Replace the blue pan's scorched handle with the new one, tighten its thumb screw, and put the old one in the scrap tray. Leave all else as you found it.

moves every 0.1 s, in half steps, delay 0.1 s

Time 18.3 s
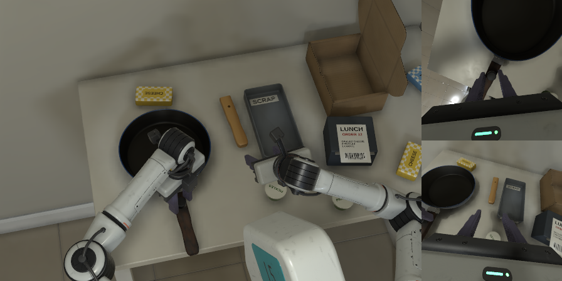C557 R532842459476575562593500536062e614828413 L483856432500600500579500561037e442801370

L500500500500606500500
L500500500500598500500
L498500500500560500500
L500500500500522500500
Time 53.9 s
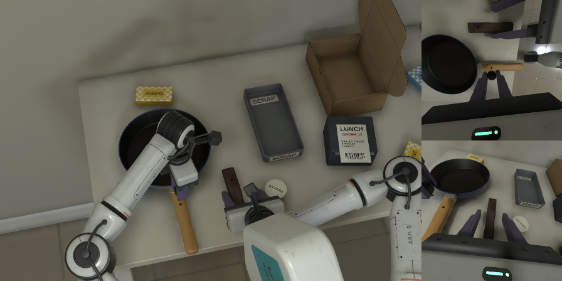C557 R518856441479567572596500527062e601796417 L483840432500600500540500408025e445790370

L500522502
L500542502
L500548500
L500542500
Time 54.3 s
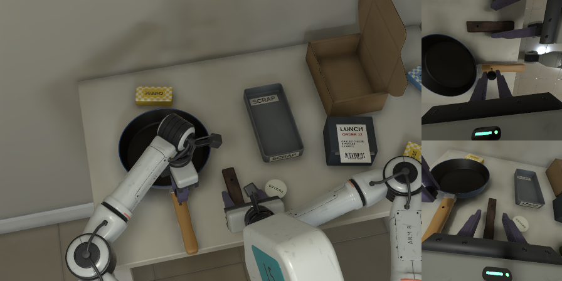C557 R518856441480567572596500527062e601796417 L483846433500600500540500408025e444794370

L500534500
L500524500
L500512500
hold
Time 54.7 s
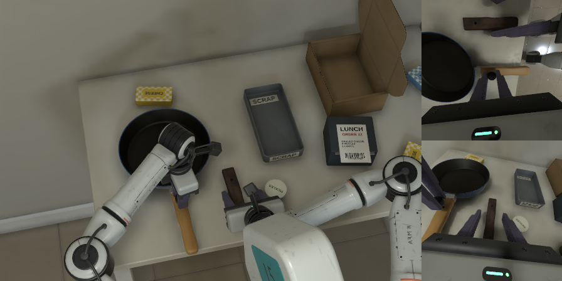C557 R518856441480567572596500527062e601796417 L483853433500600500540500408025e443797370

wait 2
L500502500
L500506500
L500508500
L500508500
